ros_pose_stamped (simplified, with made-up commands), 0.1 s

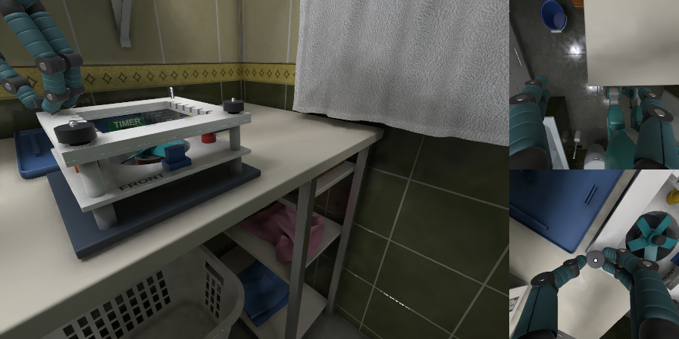R 544 -50 854, 14 -10 -99, -76 -65 -4, 22, tips 0 -19 146, 12 20 147, -12 19 146. L 382 269 904, 0 0 -100, 0 -100 0, 126, tips 0 75 145, 12 -74 147, -12 -74 147. Base. Head -40 26. Camera 160 -59 896, 69 -58 -44, -64 -77 0
right_pose: {position: {x: 0.5444, y: -0.0497, z: 0.8537}, orientation: {x: 0.903, y: -0.420, z: 0.084, w: 0.015}}
right_gripper: {position: 0.0218}
right_thumb: {thumb_x: 0.0000, thumb_y: -0.0193, thumb_z: 0.1457}
right_index: {index_x: 0.0115, index_y: 0.0201, index_z: 0.1465}
right_middle: {middle_x: -0.0115, middle_y: 0.0190, middle_z: 0.1464}
left_pose: {position: {x: 0.3824, y: 0.2686, z: 0.9036}, orientation: {x: 1.000, y: 0.001, z: 0.000, w: 0.002}}
left_gripper: {position: 0.1261}
left_thumb: {thumb_x: 0.0000, thumb_y: 0.0751, thumb_z: 0.1454}
left_index: {index_x: 0.0115, index_y: -0.0741, index_z: 0.1465}
left_middle: {middle_x: -0.0115, middle_y: -0.0741, middle_z: 0.1465}
base: {forward: 0.0000, left: 0.0000, turn_left: 0.000}
head: {pan: -0.700, tilt: 0.451}

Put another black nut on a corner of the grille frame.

right_pose: {position: {x: 0.5444, y: -0.0497, z: 0.8537}, orientation: {x: 0.903, y: -0.420, z: 0.084, w: 0.014}}
right_gripper: {position: 0.0293}
right_thumb: {thumb_x: 0.0000, thumb_y: -0.0226, thumb_z: 0.1457}
right_index: {index_x: 0.0115, index_y: 0.0234, index_z: 0.1466}
right_middle: {middle_x: -0.0115, middle_y: 0.0229, middle_z: 0.1465}
